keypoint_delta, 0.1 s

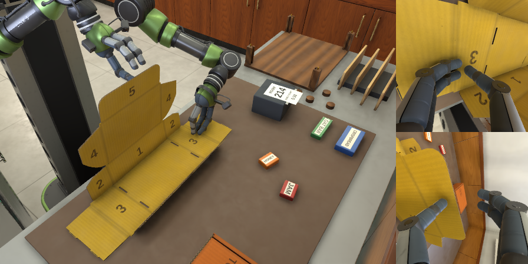R -153 409 649, 71 42 -56, 28 -91 -32, 52, tips 0 -35 145, 12 35 147, -12 35 147. L -7 701 758, -30 86 -41, -52 -50 -69, 4, tips 0 12 146, 12 -8 146, -12 -8 146. Base. Camera 733, 0 68 73, 100 0 0

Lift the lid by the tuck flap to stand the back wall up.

R570510446497504504498515503t500501500i500500500m500500500 L498509499488488487510510517t500500500i500479506m500478506 B500500500
